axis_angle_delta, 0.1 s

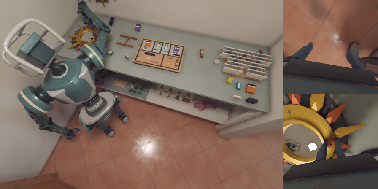R 550 -483 873, 1 0 -100, 52 -85 1, 26. L 95 375 295, -1 1 -100, 0 -100 -1, 110. Base. Camera -620 -30 1796, 31 -26 -91, -72 -69 -5

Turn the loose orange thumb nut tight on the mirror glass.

right position: -0.1 -0.1 0.0; rotation: 0.00 0.00 -1.00 12.9; gripper: 4.1
left position: 0.0 0.0 0.0
base: 0.0 0.0 0.0
